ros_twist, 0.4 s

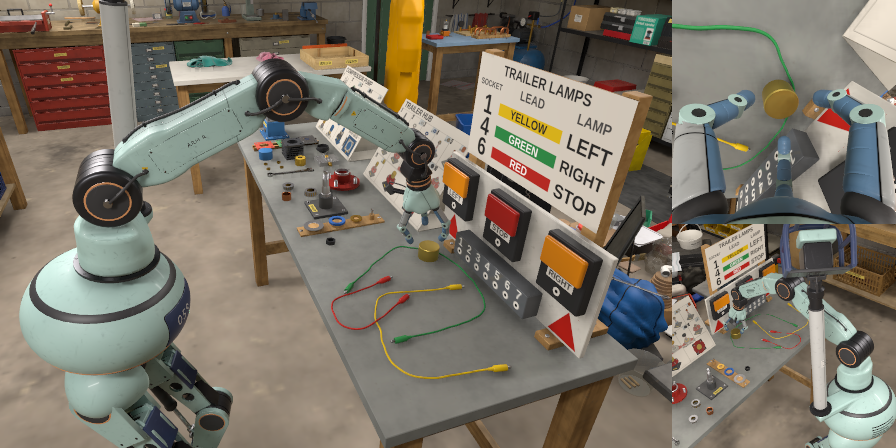R 643 252 896, 21 13 -97, 89 38 25, 74, tips 0 -45 147, 39 22 147, -39 23 147. Base. Camera 430 -835 1545, -2 87 -50, 100 2 1

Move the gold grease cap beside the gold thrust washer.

twist: {linear: {x: 0.014, y: 0.007, z: -0.011}, angular: {x: 0.01, y: -0.02, z: -0.01}}
gripper: {position: 0.074}
thumb: {thumb_x: 0.000, thumb_y: 0.000, thumb_z: 0.000}
index: {index_x: 0.000, index_y: 0.000, index_z: 0.000}
middle: {middle_x: 0.000, middle_y: 0.000, middle_z: 0.000}
cmd_vel: {linear: {x: 0.000, y: 0.000}, angular: {z: 0.000}}
